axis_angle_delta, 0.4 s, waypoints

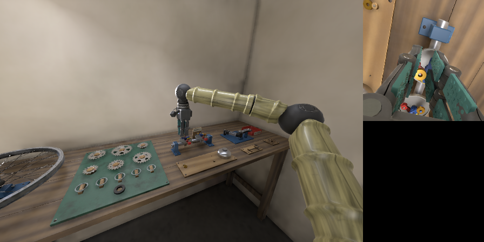R 777 -165 137, 0 0 -100, 98 21 0, 17. Base. Head -12 19. Camera 142 -20 437, 92 -20 -33, -21 -98 0

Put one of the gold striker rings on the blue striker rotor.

position: 1.6 1.6 -1.0; rotation: 0.66 -0.49 -0.57 0.5; gripper: 1.3
base: 0.0 0.0 0.0
head: 0.1 0.0
